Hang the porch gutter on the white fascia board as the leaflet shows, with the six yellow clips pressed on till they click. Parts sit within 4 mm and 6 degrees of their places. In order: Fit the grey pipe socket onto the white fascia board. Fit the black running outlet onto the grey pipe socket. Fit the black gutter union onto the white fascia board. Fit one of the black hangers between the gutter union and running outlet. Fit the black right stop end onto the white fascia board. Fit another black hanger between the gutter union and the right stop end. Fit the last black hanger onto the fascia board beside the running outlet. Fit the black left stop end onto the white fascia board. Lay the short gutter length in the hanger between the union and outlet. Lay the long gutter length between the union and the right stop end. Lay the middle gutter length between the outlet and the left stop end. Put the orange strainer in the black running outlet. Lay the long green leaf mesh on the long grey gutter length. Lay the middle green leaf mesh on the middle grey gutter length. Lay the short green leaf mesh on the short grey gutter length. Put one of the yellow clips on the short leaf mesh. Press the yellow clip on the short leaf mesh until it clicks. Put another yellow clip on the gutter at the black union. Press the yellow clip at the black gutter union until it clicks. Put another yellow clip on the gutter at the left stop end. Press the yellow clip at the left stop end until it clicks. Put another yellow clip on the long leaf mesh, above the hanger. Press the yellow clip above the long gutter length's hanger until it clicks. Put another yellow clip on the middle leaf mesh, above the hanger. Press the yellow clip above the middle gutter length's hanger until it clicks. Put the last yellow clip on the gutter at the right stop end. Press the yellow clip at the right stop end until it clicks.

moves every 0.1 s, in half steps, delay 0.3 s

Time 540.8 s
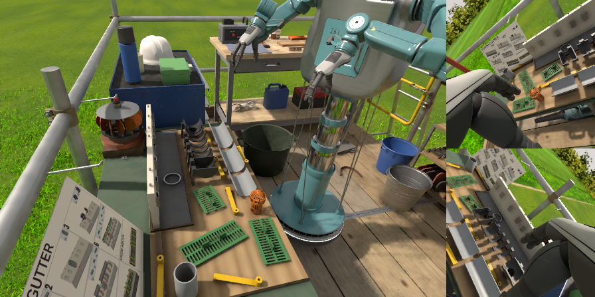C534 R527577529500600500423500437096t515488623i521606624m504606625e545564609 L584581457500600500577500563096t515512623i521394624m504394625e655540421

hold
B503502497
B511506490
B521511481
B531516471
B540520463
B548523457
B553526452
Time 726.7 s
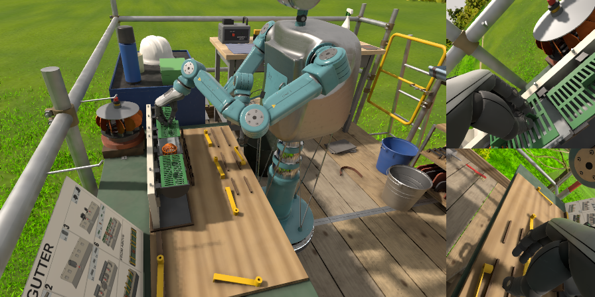C534 R526639477498600508499508400033t515523624i524571625m506570625e517620561 L451620471501600499597499526000t515461624i524448625m507447625e530597436

hold
hold
L500502500
L500506500502498495500
L500510500502494490500
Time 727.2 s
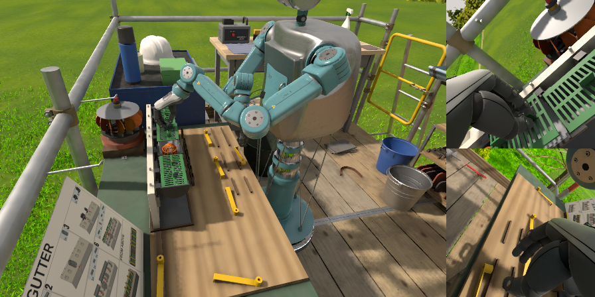C534 R526639477498600508499508400033t515523624i524571625m506570625e517620561 L451623471500600500597500525000t515461624i524448625m507447625e530598436

L498510501502494490500
L500510500501496493500
L500510500
L500512500
L497510499
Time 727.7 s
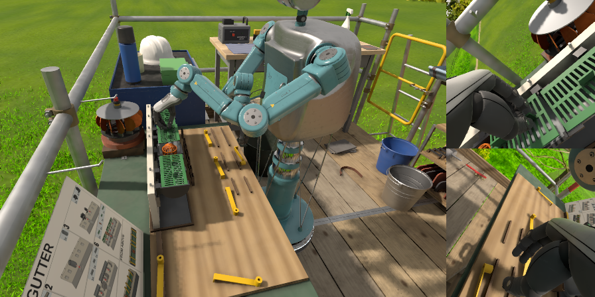C534 R526639477498600508499508400033t515523624i524571625m506570625e517620561 L451625471506600502596494529000t515461624i524448625m507447625e529598438

L495506498
L497506499500500504500
L503506501497500512500
L504508500496500515500
L503508501498500510500
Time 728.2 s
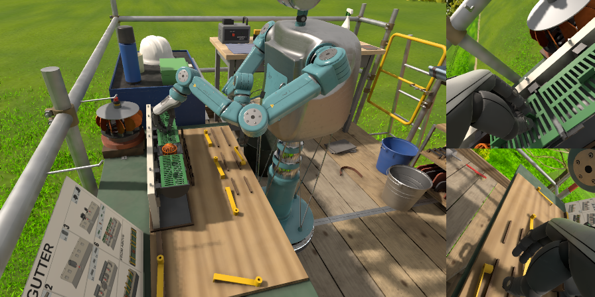C534 R526639477498600508499508400033t515523624i524571625m506570625e517620561 L450627471506600502596493529000t515461624i524448625m507447625e529598439

hold
hold
L500502500
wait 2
R482498522497500499500 Lt501494498i499503499m500503499
R462496547493500499500 L500500500t500501500i500501500m500501500
R447496570488500499500 L500500500498500501500i500499500m500499500
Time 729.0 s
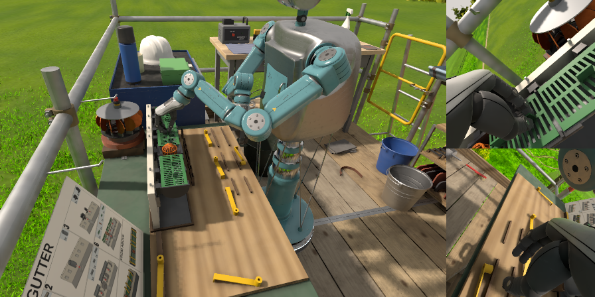C534 R526639477498600508499508400033t515523624i524571625m506570625e517620561 L451629471498600500596502529000t515461624i524448625m507447625e532601437

R440496579484498499500 L500498500t500501500i500498500m500498500
R436494584484498499500 L500498500500500500500t500501500i500497500m500497500
R434494585484500499500 Lt500502500i500497500m500497500
R433496583485500501500 L500498500t500508500i500490500m500491500
R434496585487500500500 L500494500t500514500i500485500m500486500
